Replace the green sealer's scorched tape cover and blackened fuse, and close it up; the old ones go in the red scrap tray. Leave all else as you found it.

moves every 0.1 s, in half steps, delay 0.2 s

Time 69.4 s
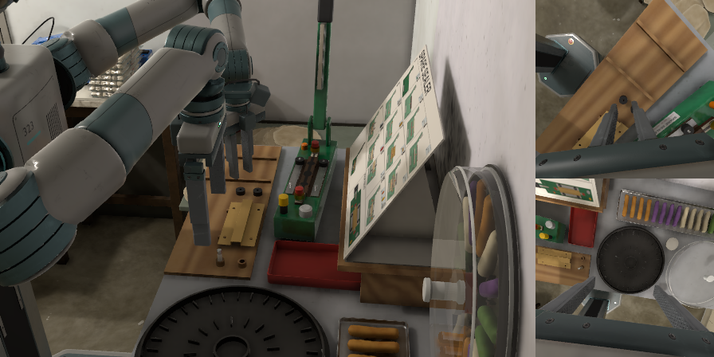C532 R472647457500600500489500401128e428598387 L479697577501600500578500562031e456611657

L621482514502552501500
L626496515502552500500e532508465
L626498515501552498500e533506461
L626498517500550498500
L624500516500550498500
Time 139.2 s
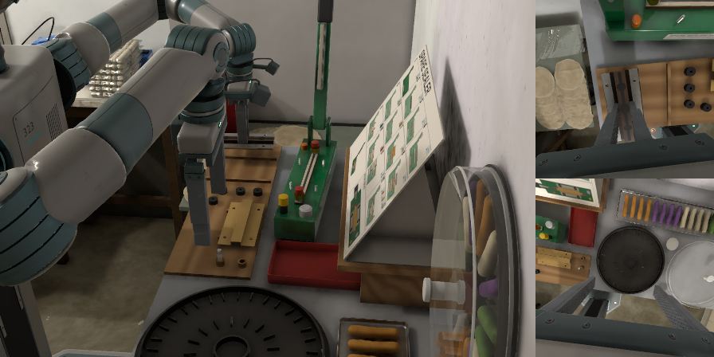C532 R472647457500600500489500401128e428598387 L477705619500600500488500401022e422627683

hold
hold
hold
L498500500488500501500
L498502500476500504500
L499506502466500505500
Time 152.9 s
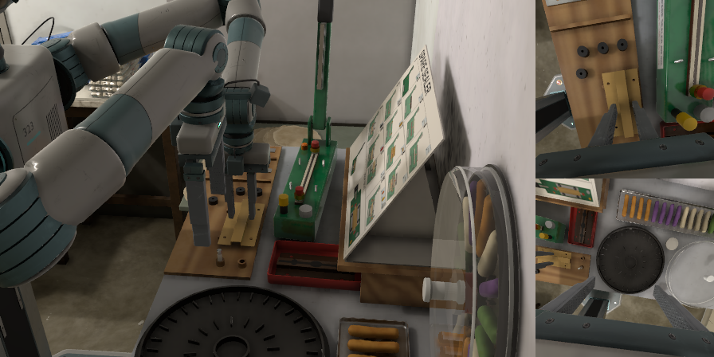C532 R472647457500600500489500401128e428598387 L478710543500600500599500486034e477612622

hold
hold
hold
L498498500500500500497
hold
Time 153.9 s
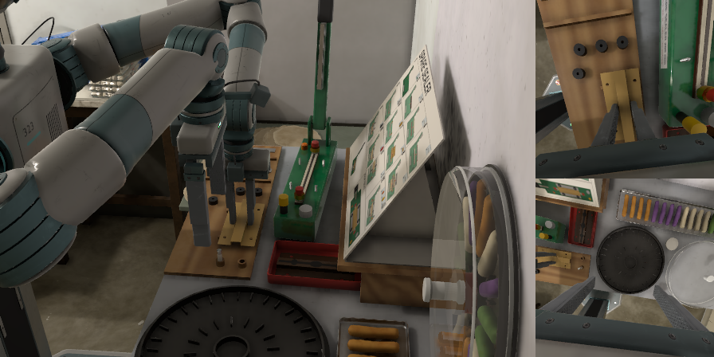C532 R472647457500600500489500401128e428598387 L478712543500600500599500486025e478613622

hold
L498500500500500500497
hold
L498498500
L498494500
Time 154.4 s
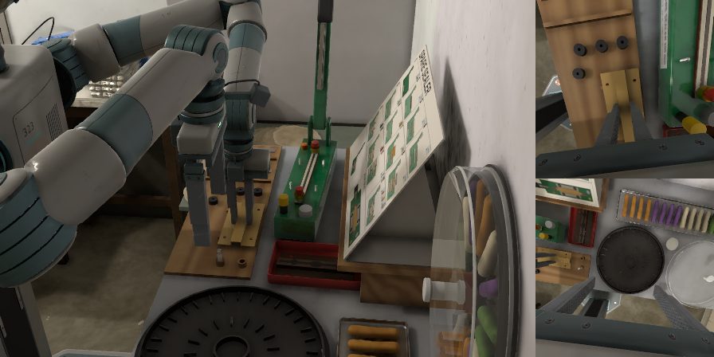C532 R472647457500600500489500401128e428598387 L478712543500600500599500486022e478613622

L498484500
L498458500
L499428502e485454508
L503398503e477436514
L511384512500502500500e471432522
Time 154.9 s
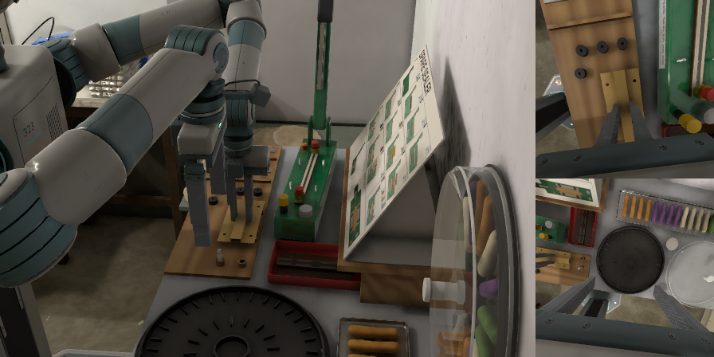C532 R472647457500600500489500401128e428598387 L478707543500600500599500486022e477610623

L537396530500504500500
L564422550500506500500
L588456568500506502500
L602480577500506500500
L608494582500506500500
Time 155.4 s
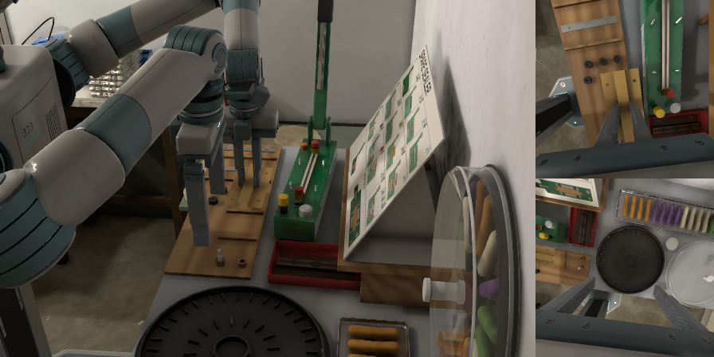C532 R472647457500600500489500401128e428598387 L487688549500600500599500484022e470601631

L608498582e489522536
L606500582502504500500e492520527
L602506577501504498500e496520517
L577528561501506498500
L549550539501506498500
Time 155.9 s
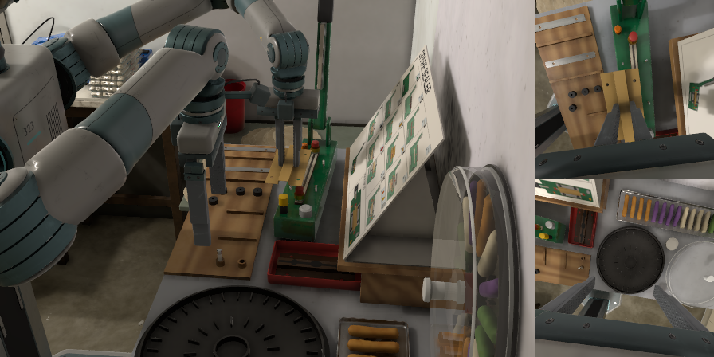C532 R472647457500600500489500401128e428598387 L510687566499600499598501480022e468606639

L521546519
hold
hold
hold
hold
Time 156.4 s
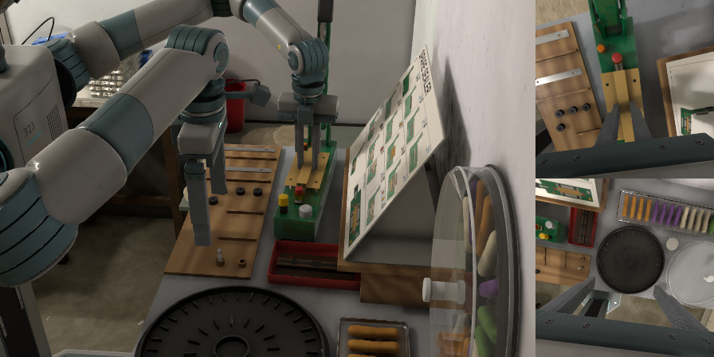C532 R472647457500600500489500401128e428598387 L516695571500600500597500477022e468610640

hold
hold
hold
L498498499
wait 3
L498500500
L498504500
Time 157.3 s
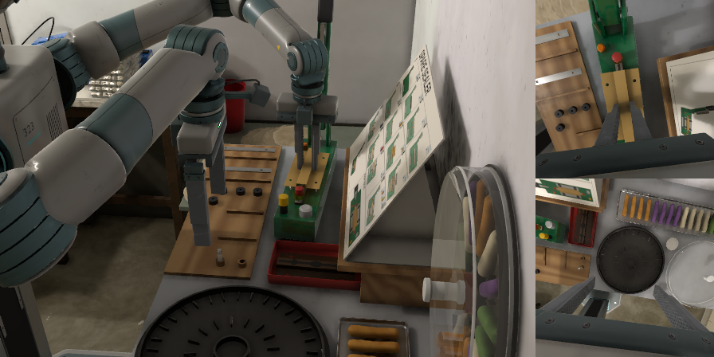C532 R472647457500600500489500401128e428598387 L516695571500600500597500478022e468610640

L498508500
L498514500
L498520500
L498524500
L498522500
L498518499
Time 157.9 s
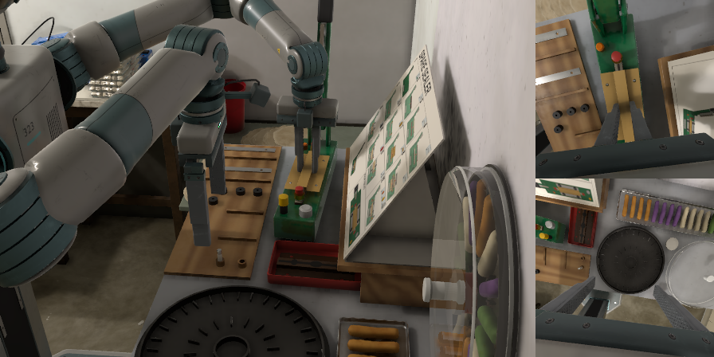C532 R472647457500600500489500401128e428598387 L516698571500600500597500478022e469612640

hold
L498504500
hold
hold
L498500500500500500508
hold
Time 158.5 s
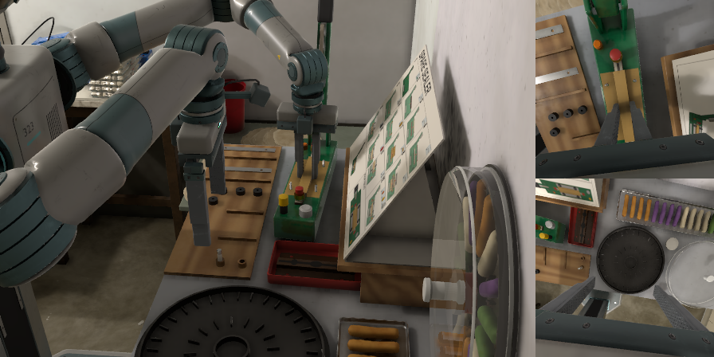C532 R472647457500600500489500401128e428598387 L516700571500600500597500478022e469613640

hold
hold
L498492500
L498482500
L495468503
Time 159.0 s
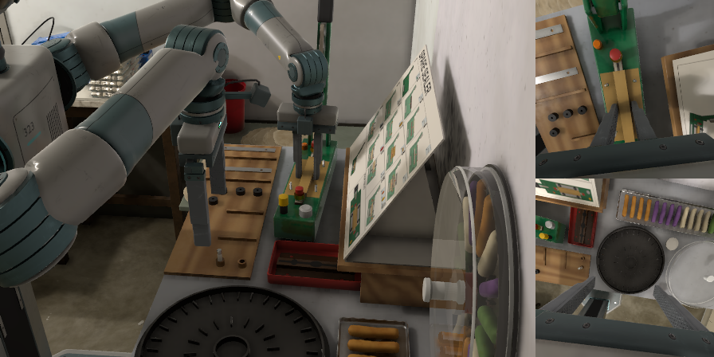C532 R472647457500600500489500401128e428598387 L516701571500600500597500478030e469613639

L489454507
L477454516500508500496
L462466528500522500500e477486531
L452484537500536500500e470494543
L445494543500544500500e467500548
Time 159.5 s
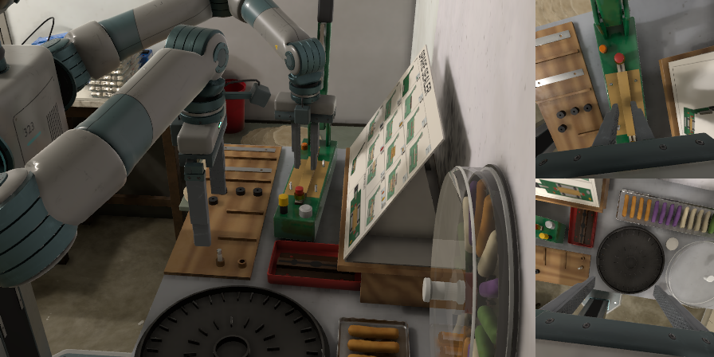C532 R472647457500600500489500401128e428598387 L514693573500600500596500473026e467610643

L443498543500546500500
L443498543500546502500
L443500543500546502500
L445498543500546502500
L443498543500546502500
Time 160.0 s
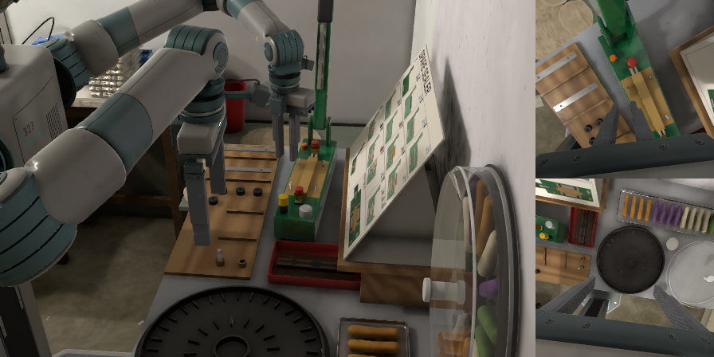C532 R472647457500600500489500401128e428598387 L502693582501600500583499444026e459611654

L443498543500546500500
L443498543500546500500
L443498543500546500500e455506542
L443498543500546502500
L443498543500546502500
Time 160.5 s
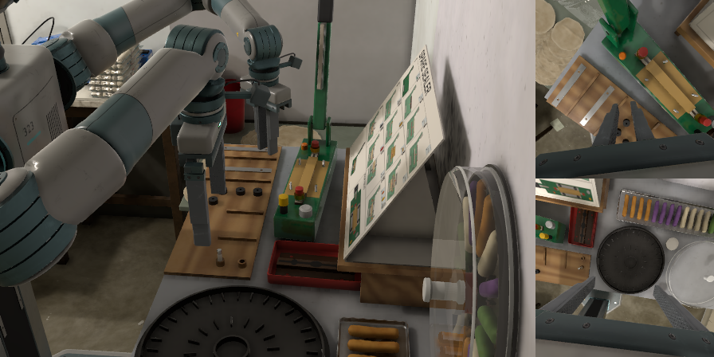C532 R472647457500600500489500401128e428598387 L491693591501600500560499420026e449614664

L442502541500546502500
L444504541502546500500
L448516538502546500500
L453528535500546500500
L464544528500546502500
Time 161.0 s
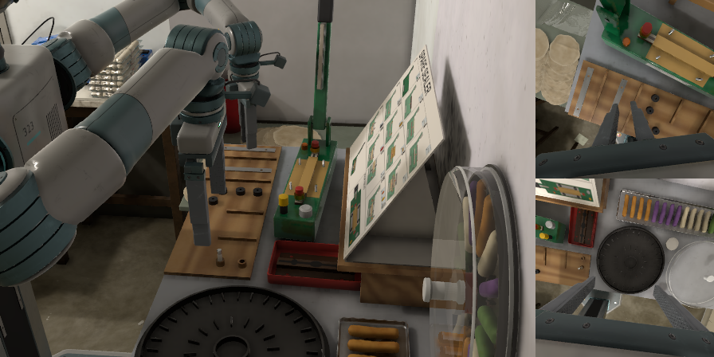C532 R472647457500600500489500401128e428598387 L480694599501600500530500405026e438617673

L476556519500546502500
L486562510500546500500
L493564504500546500500e506518499
L494552501500538500500e511514493
L496532499
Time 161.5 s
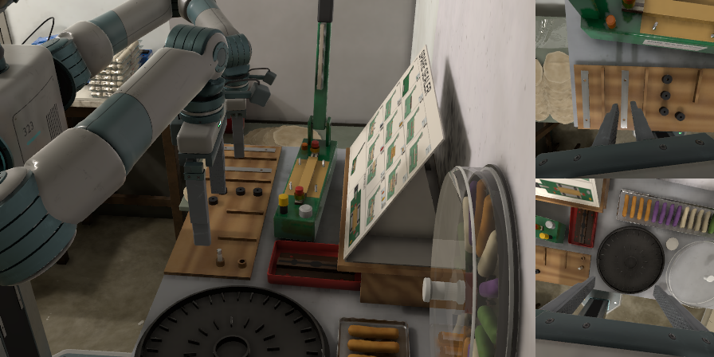C532 R472647457500600500489500401128e428598387 L475705603500600500497500400026e434623677

hold
hold
hold
hold
L502514500
L502528500
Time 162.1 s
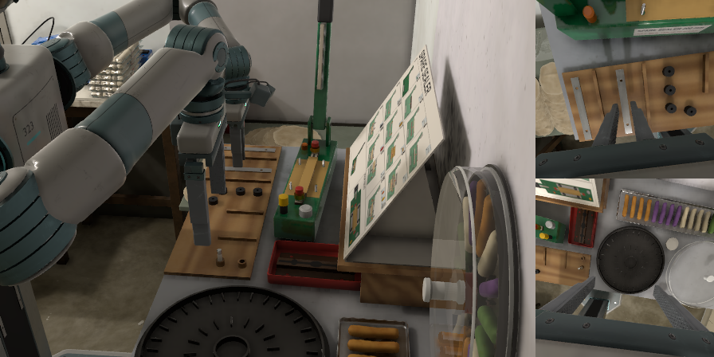C532 R472647457500600500489500401128e428598387 L475709603500600500487500401026e435624677

L502534500500502500500
L500526500
hold
hold
hold
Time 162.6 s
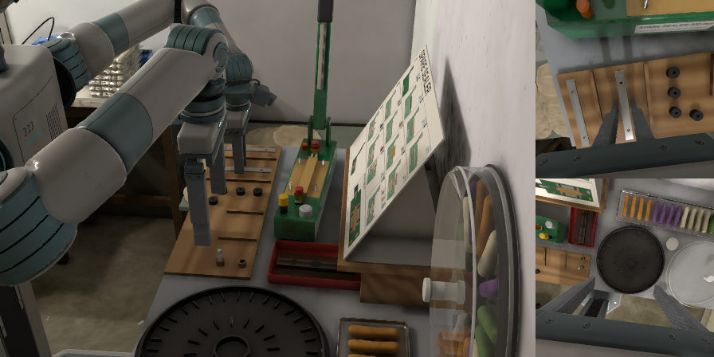C532 R472647457500600500489500401128e428598387 L475715603500600500486500401026e436626676

hold
hold
hold
L498498499500500500486
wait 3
L498496500
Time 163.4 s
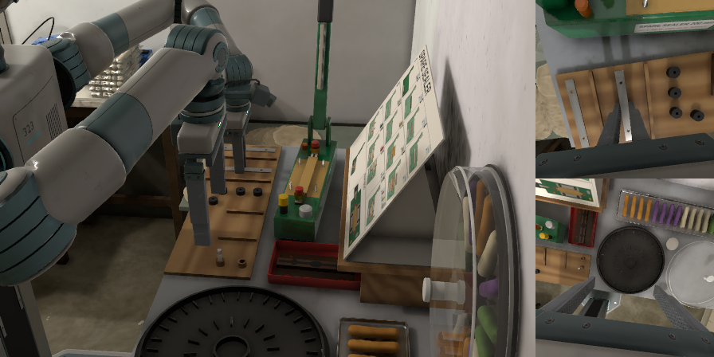C532 R472647457500600500489500401128e428598387 L475715603500600500486500401017e436626676

L498492500500500500494
L498474500
L498448499
L498428499502492500500
L498416499502478500500
L498416499500464500500e495468497
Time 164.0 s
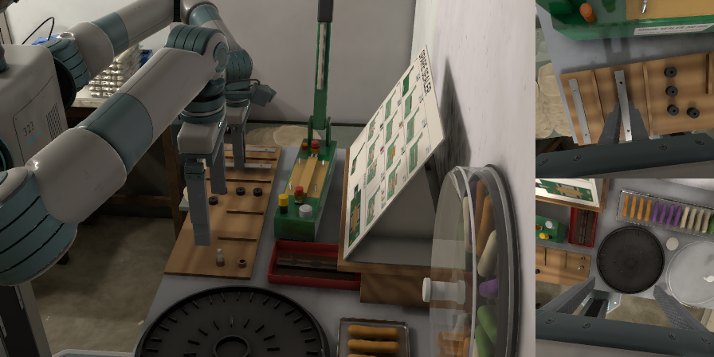C532 R472647457500600500489500401128e428598387 L475708603500600500487500401017e435624677

L500416494500456500500e497462497
L504422484500454500500
L511432470500454500500
L520448456500454500500
L529468443500454500500
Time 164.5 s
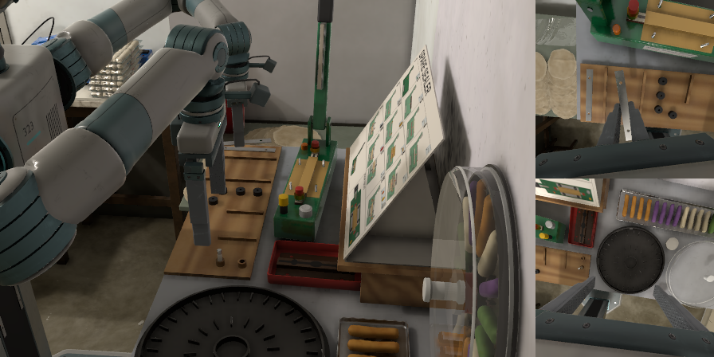C532 R472647457500600500489500401128e428598387 L476692601500600500516500401017e435617675

L540484438500454500500
L548492438500454500500
L556496444500454498500e561474441
L559498450500454498500
L563498455500454498500
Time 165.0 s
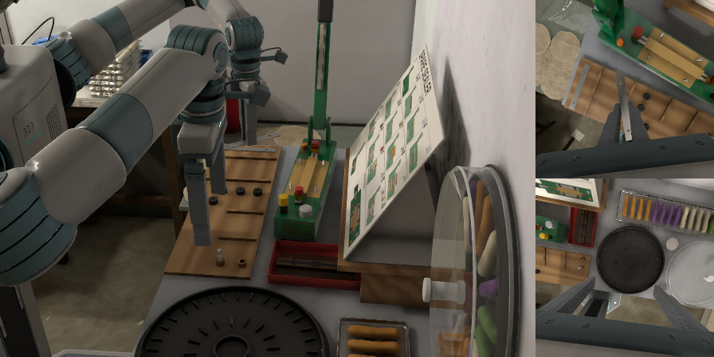C532 R473647457500600500489500401128e428598387 L485688590499600501548501412017e447611665

L566498458500454498500
L568498460500454498500
L569498462500454498500
L569498464500454498500
L569498464500454498500e541492444
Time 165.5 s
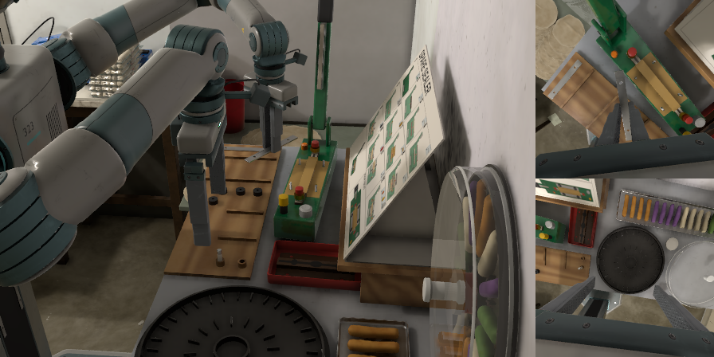C532 R472647457500600500489500401128e428598387 L499688581499600500574501433017e458609654

L569498464500454498500e541492442
L572496465500454498500e540492440
L572498465500454498500e540496438
L572500465500454498500
L561514470500462498500
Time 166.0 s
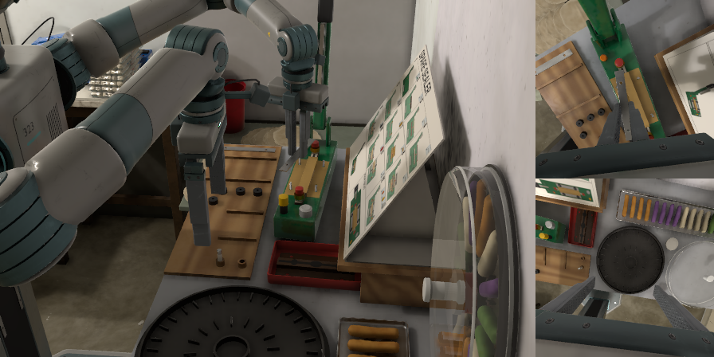C532 R472647457500600500489500401128e428598387 L514688574499600500592501461017e466607643

L545538476500476498500
L526548487
L511536495
hold
hold
